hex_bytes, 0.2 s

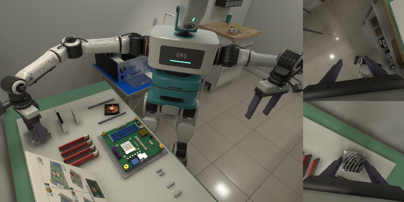R -479 659 542, -1 100 -1, -82 0 58, 90. L 506 505 579, 0 100 0, -95 0 -31, 90. Base. Camera 703, 4 63 78, 100 -7 0

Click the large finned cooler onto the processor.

8008008008008008009CC8008008008008008004CF800800800
